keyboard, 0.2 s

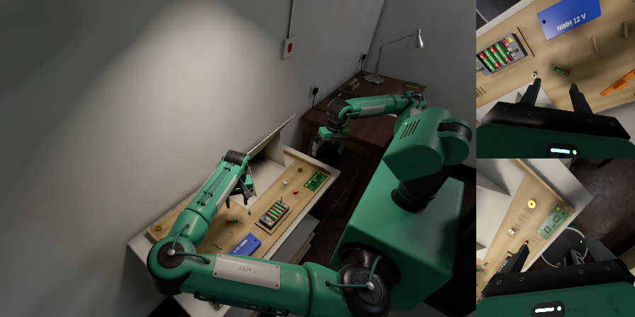R 384 686 839, -1 100 0, 99 1 15, 110. L -12 743 602, 0 100 0, -97 0 -23, 57. Camera 882, -1 65 76, 100 1 0

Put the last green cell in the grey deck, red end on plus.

L> a15 f12 s3 e8
